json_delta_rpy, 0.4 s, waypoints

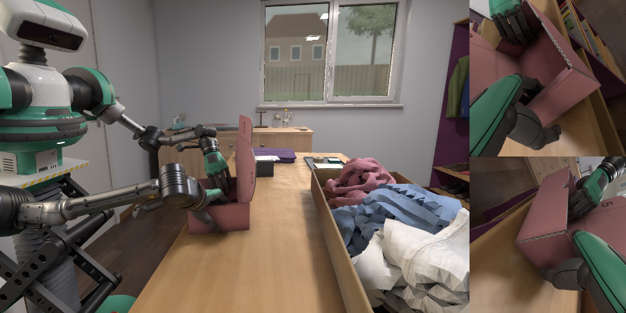R 585 -102 816, 44 21 -87, -19 97 14, 5, tips 14 47 124, 20 66 124, 4 68 124, -12 70 122, -27 72 109. L 540 137 824, 21 12 -97, -29 96 6, 43, tips 15 -24 124, 21 -82 125, 4 -81 125, -13 -78 122, -28 -71 109. Base. Camera 709 -684 1131, -13 97 -21, 99 13 -1

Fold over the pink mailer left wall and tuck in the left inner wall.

{"right": {"position": {"x": -0.6, "y": 0.1, "z": -14.3}, "rotation": {"roll": -0.4, "pitch": -1.3, "yaw": 0.1}, "grip": 0.00, "thumb": {"thumb_x": 4.0, "thumb_y": 27.8, "thumb_z": -14.7}, "index": {"index_x": 0.4, "index_y": -7.4, "index_z": -1.5}, "middle": {"middle_x": 0.0, "middle_y": -3.2, "middle_z": -1.1}, "ring": {"ring_x": 0.1, "ring_y": -4.2, "ring_z": -1.1}, "little": {"little_x": -0.3, "little_y": -2.2, "little_z": -0.1}}, "left": {"position": {"x": 0.3, "y": 5.3, "z": -4.4}, "rotation": {"roll": 0.3, "pitch": 0.4, "yaw": 0.3}, "grip": 0.41, "thumb": {"thumb_x": -0.5, "thumb_y": -2.7, "thumb_z": 0.0}, "index": {"index_x": 0.2, "index_y": 0.8, "index_z": 0.0}, "middle": {"middle_x": 1.0, "middle_y": 0.3, "middle_z": 0.0}, "ring": {"ring_x": 0.6, "ring_y": 1.1, "ring_z": 0.2}, "little": {"little_x": 0.3, "little_y": 1.1, "little_z": 0.0}}}
